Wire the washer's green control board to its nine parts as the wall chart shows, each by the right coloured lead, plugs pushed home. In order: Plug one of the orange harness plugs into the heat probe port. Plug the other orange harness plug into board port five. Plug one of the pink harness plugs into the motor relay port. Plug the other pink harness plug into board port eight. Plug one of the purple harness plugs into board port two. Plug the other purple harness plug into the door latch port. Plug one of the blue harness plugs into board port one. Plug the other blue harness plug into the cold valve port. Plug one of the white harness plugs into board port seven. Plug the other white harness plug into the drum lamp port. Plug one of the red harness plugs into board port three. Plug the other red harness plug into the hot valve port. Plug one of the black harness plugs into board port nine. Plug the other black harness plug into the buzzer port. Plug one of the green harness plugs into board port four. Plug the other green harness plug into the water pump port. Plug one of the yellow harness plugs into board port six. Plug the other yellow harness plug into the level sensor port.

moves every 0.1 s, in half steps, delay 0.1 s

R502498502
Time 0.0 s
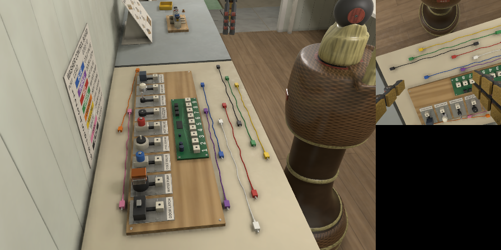C538 R544618564500600500486500401132e627488546

B503500500
B510501500
B518501500
B526502500
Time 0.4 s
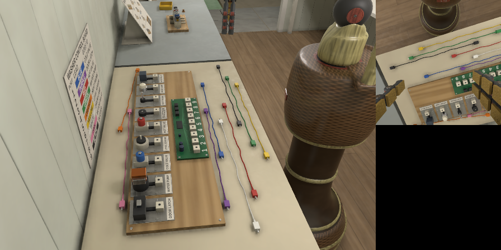C538 R542618564500600500486500401132e625488546

B532502500
B535502500
R504496500 B535502500
B531502499
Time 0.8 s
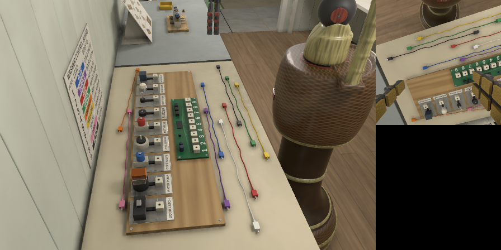C538 R527619566501600500486500401132e612488547

B525502499
B517501500
hold
hold
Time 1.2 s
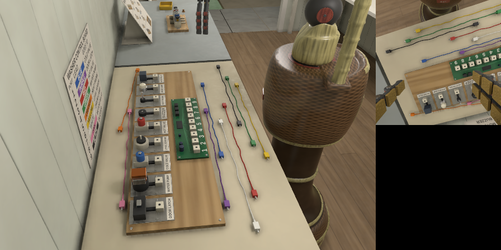C538 R518618566501600500486500401132e603488548

hold
R502502502
R496518502e486522504
R496534502e490538502
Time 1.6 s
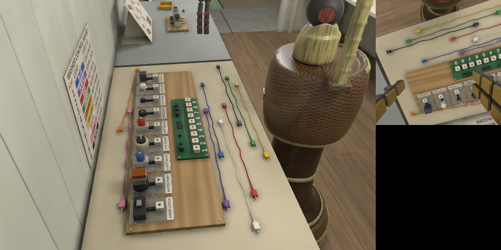C538 R519618566500600500486500401132e602488548

R502546500e492548502
R504548500e490546502
R506544502e490544502
R504538502e492542502
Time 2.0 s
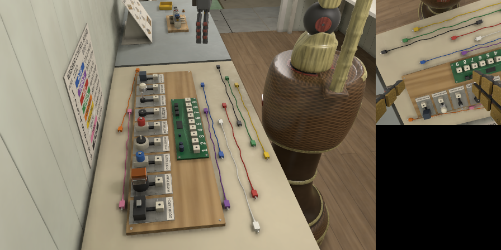C538 R519629566501600500486500401132e601497548

R502528502e498540500
R502514500e500530500
hold
hold
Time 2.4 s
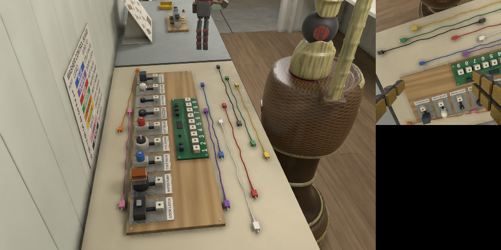C538 R519635566501600500486500401132e602504548

R502498502
hold
R500498502500500500460
R490500494498494500460
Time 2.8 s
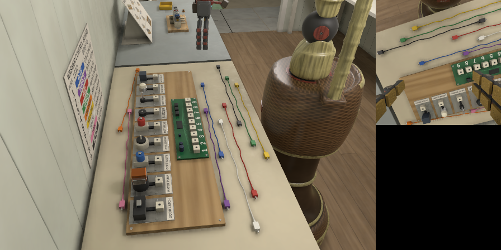C538 R519634566500600500486500401132e602504548

R476504481496486500460
R453510465492474500500
R431514452486464502500
R415518442484458504460
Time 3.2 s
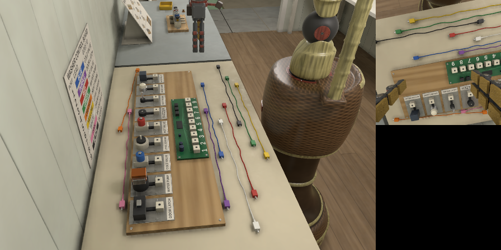C538 R511636561501600496500496400125e596506548

R410520436482454506460
R408522432480450507460
R408522434480450509460
R408524436480450511460
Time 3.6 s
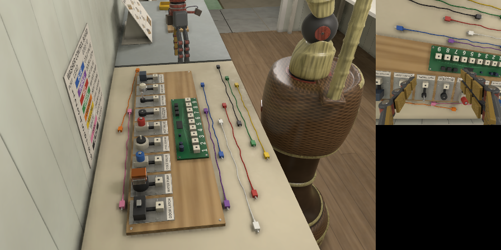C538 R494641549502599485530485406094e578513548

R408524434480450515460
R408528434480450517460
R408530436480452517465
R410534438479452519500
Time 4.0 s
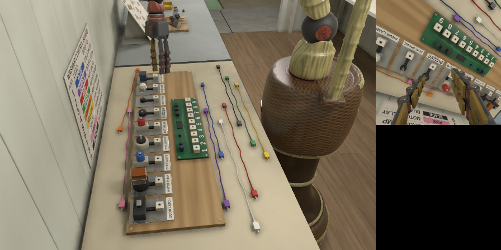C538 R471647532502596471567477429053e561524547

R410536438477452521500
R412540438477452523500
R414544438479454525500
R417550442479456527500
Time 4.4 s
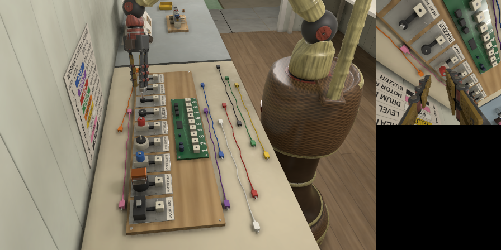C538 R451656519503591458590479461031e543539545

R421558444479456527500
R433564452481462526500
R447566463483470524500
R465562477487480520500
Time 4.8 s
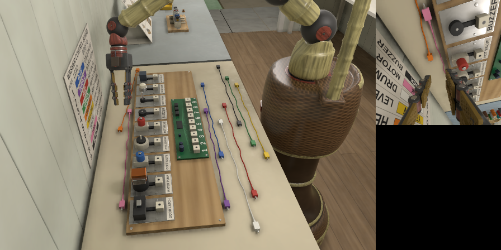C538 R435670507503585447599492492031e529560543

R482556488492488514500
R494538496
R500524500
R502508502500500502500
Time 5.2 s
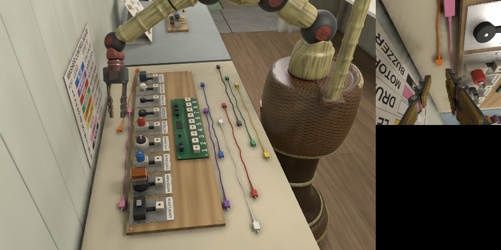C538 R431681504501582443600499501031e523573543

R504502502
hold
hold
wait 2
R504492504
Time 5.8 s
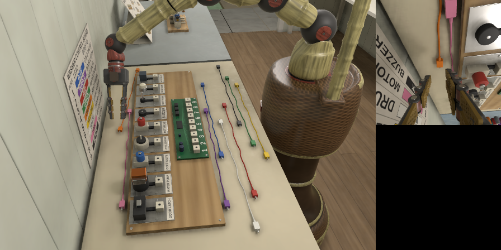C538 R431682504501582443600500501031e523574543

hold
hold
hold
R504496500500500500496
R504502500
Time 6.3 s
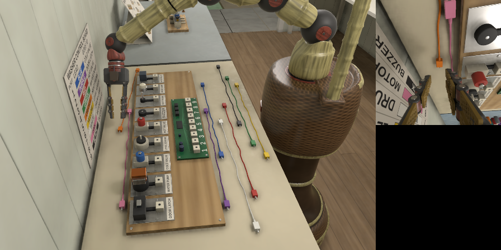C538 R431682504501582443600500501031e523574543

R504510500
R504524498
R506532496
R506534496498500502500
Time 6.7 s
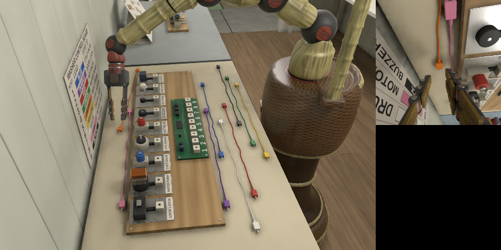C538 R431684504501582443600500501029e523576543

R504526498
R504516502
R504508502500500500500
hold
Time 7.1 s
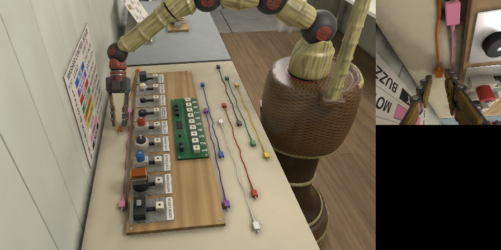C538 R431691503501582442600500501027e522580543

hold
hold
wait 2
R502500502
R502502502
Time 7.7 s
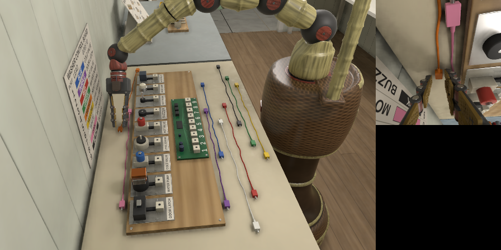C538 R431692503501582442600500501027e522580543

R504504500
R504502500
R504502502
R504496502
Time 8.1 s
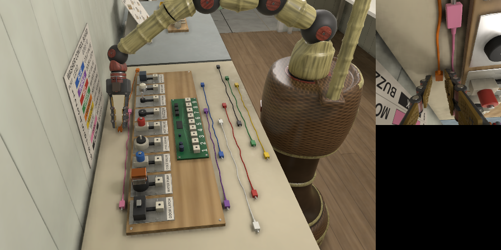C538 R431693503501582442600500501027e521581543

hold
hold
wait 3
R502496502500500500473
hold
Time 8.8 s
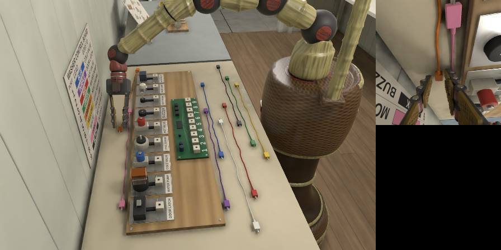C538 R431693503501582442600500501027e521581543

hold
hold
hold
hold
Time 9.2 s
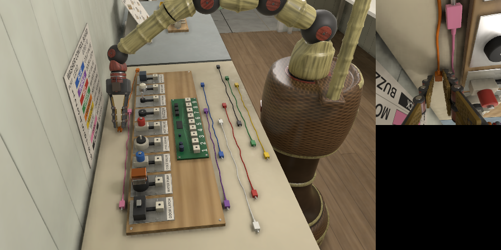C538 R431693503501582442600500501017e521581543

hold
hold
hold
hold
R502480502502500500500
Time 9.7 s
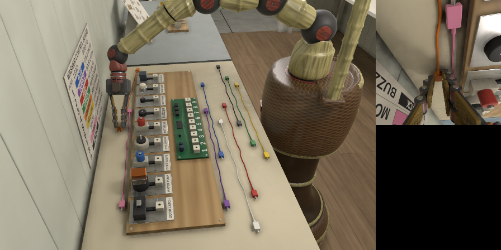C538 R431693503501582443600500501016e521581543

R502462504506498500500
R502436514516496498500
R503422522528496495500
R499416530542494493500
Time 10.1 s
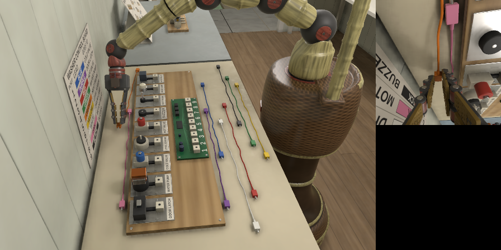C538 R431688504501584445600500502016e523576542

R499426534552492493500
R497436538558494495500
R499442538560494500500
R501448538560494502500
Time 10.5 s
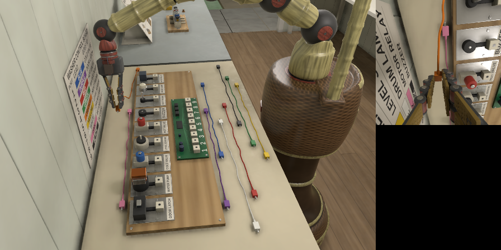C538 R431671511507597479600494505016e525567534

R501450538560492506500
R503456536560490510500
R503460532560488514500
R505464530558484517500
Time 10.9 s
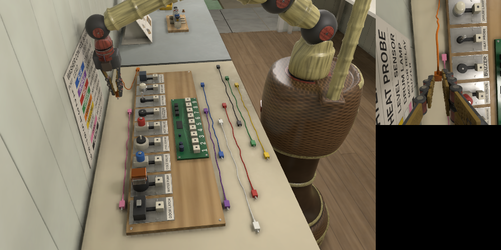C538 R430663518504599516600494508016e528563524

R509468528556478517500
R511470528552474519500
R515474528547470521500
R523480529543462521500
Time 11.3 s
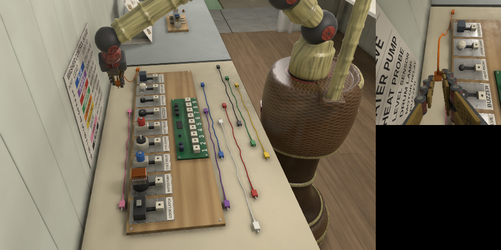C538 R431655525485582556597502523016e535557515

R531484529538456519500
R545490531530452515500
R559496536522450511500
R577506538514450504500
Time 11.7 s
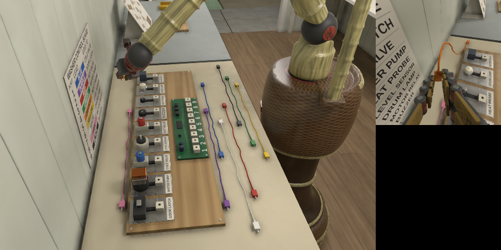C538 R437652531456560567585505552016e546545514

R591516540508454500500
R599532541504460496500
R597546538500468494500
R581562532498476494500
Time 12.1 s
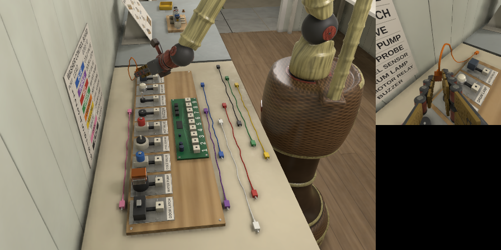C538 R455656540434555551562502578016e561535522

R563570524500484494500
R542570515500490496500
R524560511
R512542506
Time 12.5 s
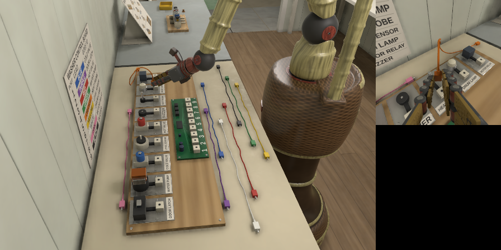C538 R468669544430557542551500586016e564538527

R508526502
R506510502
R504500502500498500500
hold
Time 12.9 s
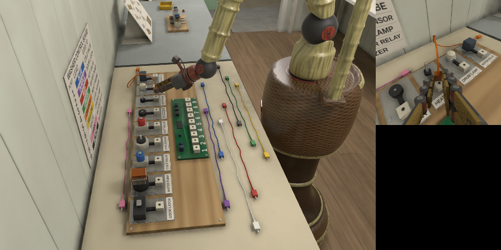C538 R470678545429558541551500586016e561543527

hold
R502498502
R500502504
R498504506500500498500
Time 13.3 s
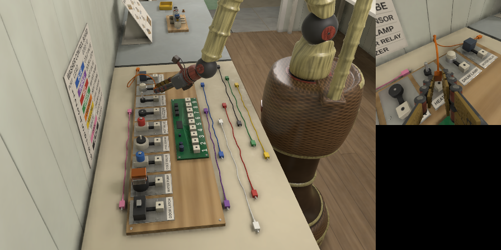C538 R470678545429558541550500587016e561543527

R496506506
R498506504500500498500
R500508504
R500506504
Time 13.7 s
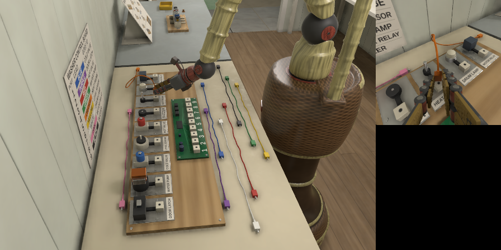C538 R469680546430559541550499587016e559544527

R502508502
R504508502
R504508502
R504508502
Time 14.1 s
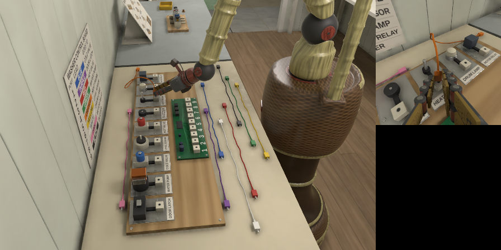C538 R469682546430559541550499587016e558546527

R504510502
R504512502
R504514502
R506516504
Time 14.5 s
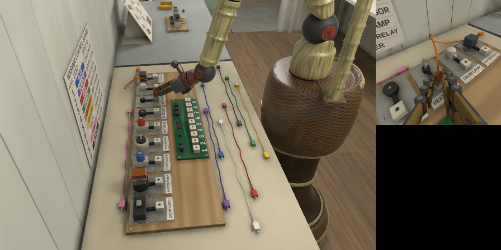C538 R469683546429558541550499587016e557547527

R506520504
R506520504
hold
hold
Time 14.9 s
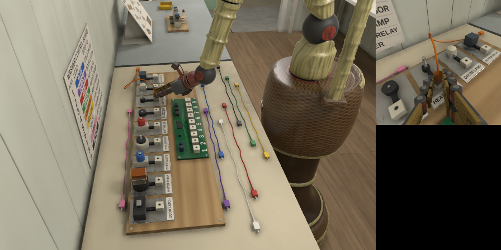C538 R469685546429557541550499587016e557549526

R504506504
R504502504
R502498504
hold
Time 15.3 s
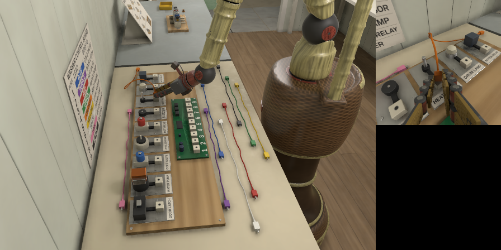C538 R469685546430558541550499587016e557548527

hold
R504496502
R504496502500500500500
hold
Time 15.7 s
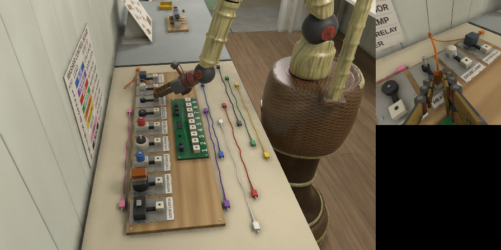C538 R469685546430558541550499587016e557548527

hold
R502496502500500500511
hold
hold
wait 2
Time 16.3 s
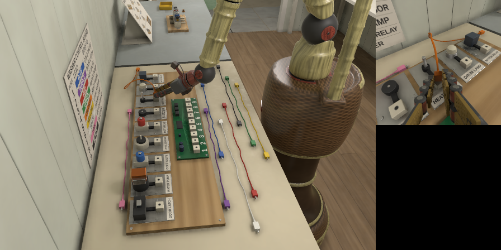C538 R469685546430558541550499587018e557548527

hold
hold
hold
R512486496500502500500
R524474491498504500500
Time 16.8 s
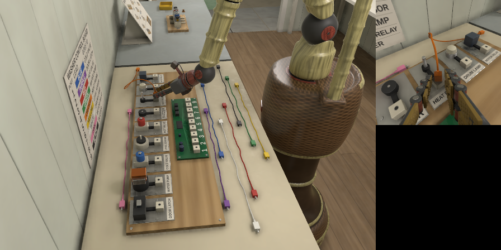C538 R469684546430558541550499587027e557548527

R534446487494510506500
R538422489488520512500
R528406503477536521500
R511408520469550529500
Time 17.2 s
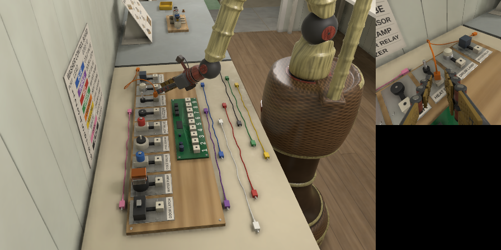C538 R475674544431557544556505583027e565539525

R493422538467558535500
R483440550465562539500
R475454557463562541500
R472462561465562541500
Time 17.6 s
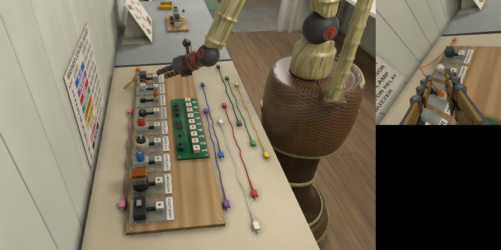C538 R476660549436554555576534556027e571533526

R472470563467560543500
R470478565467560545500
R468484567467560545500
R466486567469558545500
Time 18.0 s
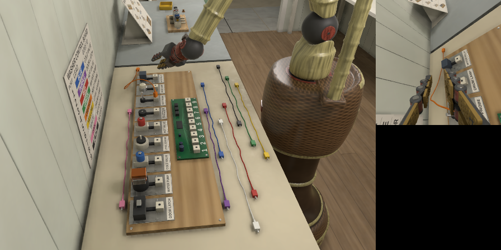C538 R468653563449551569571570501027e567535529

R466490567471558545500
R466492567471558547500
R464496569471558547500
R464498569473558547500
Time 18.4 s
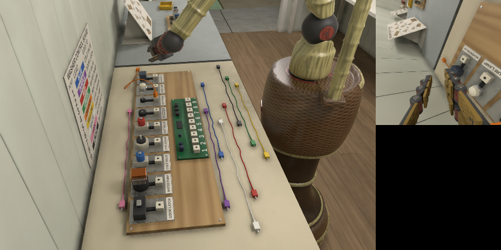C538 R460651577463553576535584458027e560540534

R464500569473558547500
R464502569475558547500
R464504571475558547500
R464508569475558547500
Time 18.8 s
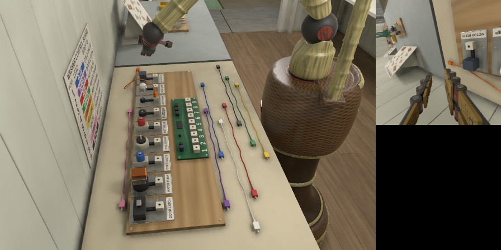C538 R452652592478559578482576438027e551548540

R464510569477558547500
R462514569479558547500
R462520567479560547500
R464526567479560545500
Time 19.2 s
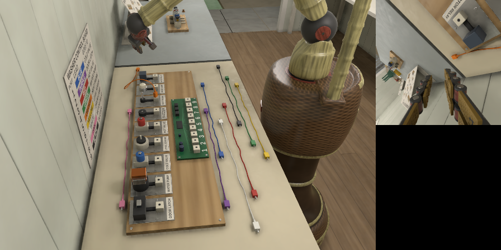C538 R443655607490567574433550446027e542557549

R466536565479560543500
R468546561479558543500
R475560549481550538500
R483568538485542530500
